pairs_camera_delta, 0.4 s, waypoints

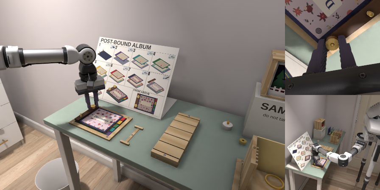R -214 43 815, 0 88 48, -85 25 -46, 21. Base. Camera 468, 1 -88 -48

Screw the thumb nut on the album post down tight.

position x=+0 y=+0 z=+0 rotation rx=+0.0 ry=+5.2 rz=+2.9 grip=-21 | base forward=+0 left=+0 turn_left=+0.0
